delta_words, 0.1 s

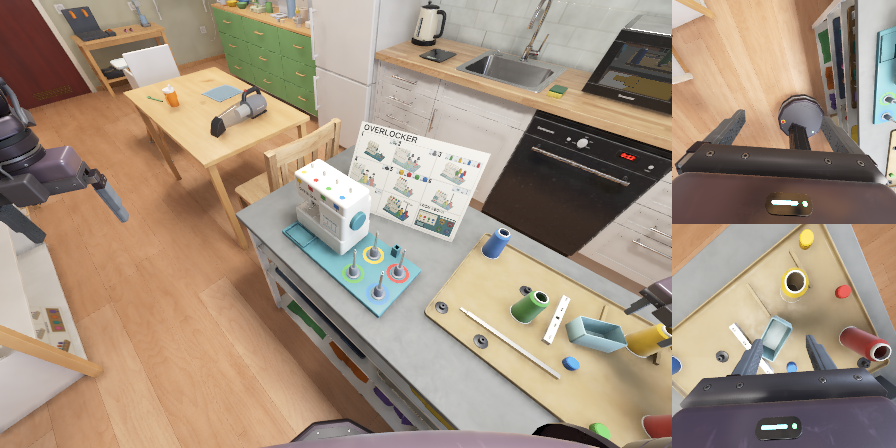R 675 582 221, 15 99 5, 29 0 -96, 62. L -422 332 295, 0 100 -4, 92 1 38, 110. Base. Head -6 48. Camera 730, 0 75 66, 100 0 0

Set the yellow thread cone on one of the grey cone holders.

R right 49 down 4 away 2 tipaway 1 cw 7 tipright 3 L right 0 tipaway 0
